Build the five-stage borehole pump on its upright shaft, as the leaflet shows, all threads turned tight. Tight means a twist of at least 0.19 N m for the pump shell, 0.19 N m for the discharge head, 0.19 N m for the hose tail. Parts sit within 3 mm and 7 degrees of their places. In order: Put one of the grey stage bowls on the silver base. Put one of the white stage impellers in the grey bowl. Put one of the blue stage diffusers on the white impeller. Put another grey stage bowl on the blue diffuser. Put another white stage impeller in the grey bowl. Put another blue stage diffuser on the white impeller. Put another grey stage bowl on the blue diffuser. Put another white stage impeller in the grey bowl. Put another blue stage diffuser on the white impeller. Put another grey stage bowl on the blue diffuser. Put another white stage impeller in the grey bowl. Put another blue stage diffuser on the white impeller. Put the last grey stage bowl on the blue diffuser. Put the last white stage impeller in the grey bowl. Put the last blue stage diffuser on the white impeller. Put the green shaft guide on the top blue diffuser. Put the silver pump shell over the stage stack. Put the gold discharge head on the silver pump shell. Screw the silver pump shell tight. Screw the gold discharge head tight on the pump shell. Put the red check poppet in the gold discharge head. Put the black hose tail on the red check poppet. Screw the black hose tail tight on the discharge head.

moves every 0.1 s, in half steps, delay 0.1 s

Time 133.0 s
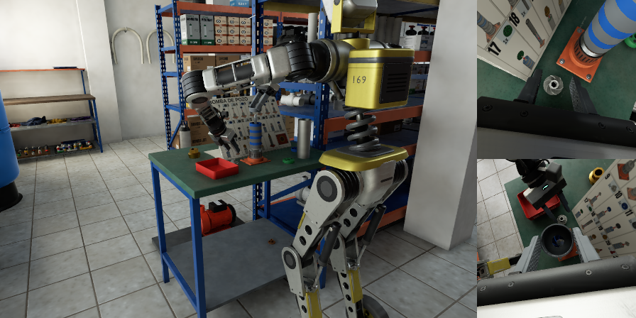C517 R518547584445581478463500593052e617516613 L495592578540578548577500436046e471517487

hold
R500514500 L502512499500500500483
R500528500 L502526499
R500542500 L502536499
R500548500e506514498 L500538500500502500500
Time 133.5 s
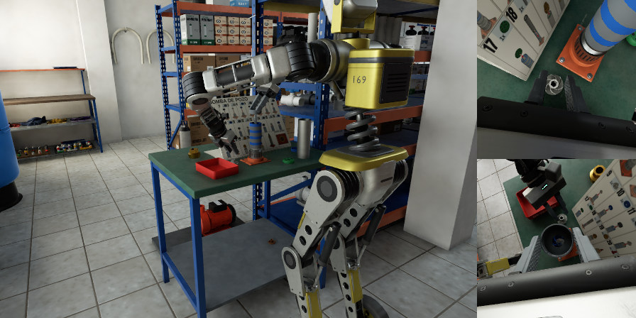C517 R518551584445581478463500593052e617519613 L495596578540578548577500436029e472519488

R502544499e506514498 L502534499
R501532502 L500524500
R500522500 L500512500
R500516500
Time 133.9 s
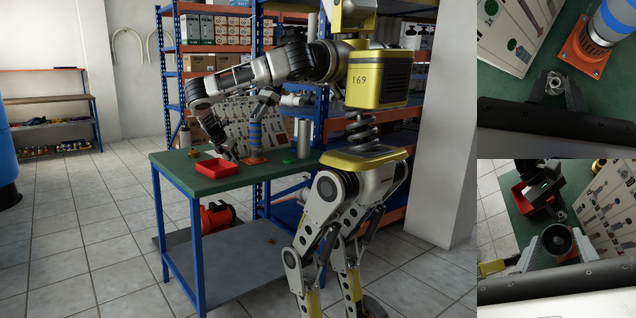C517 R518559584445581478463500593052e618522612 L495602578541578548576500435029e473522490

R500508500
hold
R500506500
L500500500500500500480
hold
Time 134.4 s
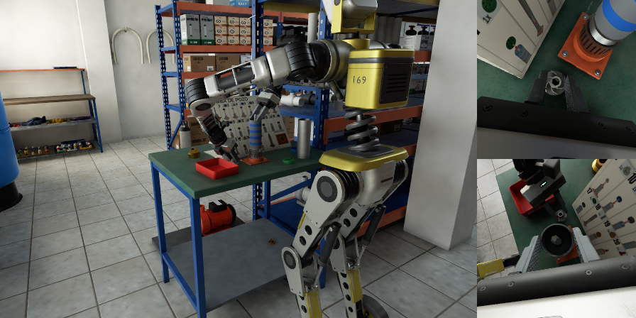C517 R518560584445581478463500593052e618522612 L495602578541578548576500435029e473522490

hold
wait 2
L498500501500500500494
L498488501
L500468500
